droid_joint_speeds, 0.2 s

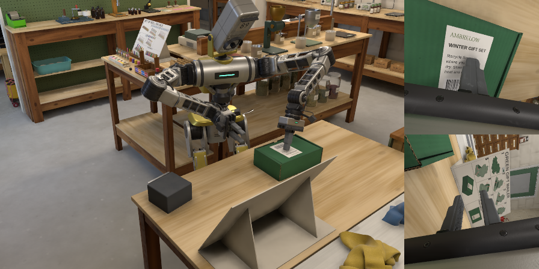R joints 101 32 -127 133 -10 -78 28, 469 -50 146, 93 33 -17, 16 6 98, 28. L joints 116 40 -125 103 98 -45 80, 511 133 93, 32 -28 -91, 30 -88 38, 0. Torso joints 374. Base. Camera 1725 -526 842, -86 22 -46, 25 97 -1

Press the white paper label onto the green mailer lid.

[-0.04, 0.09, 0.06, 0.00, -0.01, 0.07, -0.08, 0.54, -0.06, -0.02, -0.03, -0.02, -0.05, 0.06, 0.02, 1.00, -0.004, 0.000, 0.000, 0.00]
